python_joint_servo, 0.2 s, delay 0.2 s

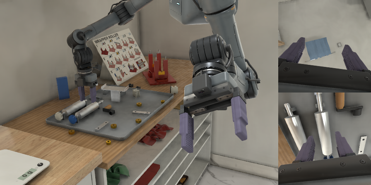R joints 50 39 -73 83 -75 -28 67, 454 -241 934, -1 0 -100, -85 52 1, 52. L joints -20 0 66 134 0 -70 -10, 161 703 1209, 19 82 -54, -77 47 44, 94. Torso joints 625. Base. Camera 331 1212 1499, -8 -93 -35, -99 10 -4
right.servo_j([0.865, 0.687, -1.279, 1.454, -1.308, -0.489, 1.170])
right.gripper.move(0.052)
left.servo_j([-0.349, -0.001, 1.154, 2.340, 0.001, -1.224, -0.171])
left.gripper.move(0.094)
torso.move(0.625)
base.move(0.000, 0.000, 0.000)

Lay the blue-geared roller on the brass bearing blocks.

right.servo_j([0.858, 0.640, -1.283, 1.390, -1.275, -0.505, 1.180])
left.servo_j([-0.346, -0.003, 1.155, 2.340, -0.003, -1.224, -0.171])
